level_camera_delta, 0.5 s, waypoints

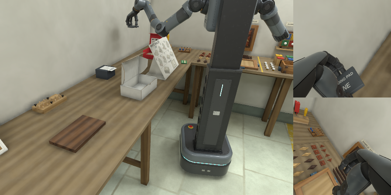R 894 188 1819, 0 100 0, -7 0 100, 43, tips 17 17 124, 26 76 125, 6 77 125, -15 78 121. L -120 263 1887, 0 100 2, 72 1 -69, 50, tips 16 -6 123, 26 -72 125, 6 -73 125, -15 -73 121. Base. Camera 1395, 1 47 88, 100 -2 0

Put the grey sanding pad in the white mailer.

R500500500500500500499t500500500i500501499m500500500r500500500 L500500500500500500485t501487500i499508499m500502499r500502499 B505501683
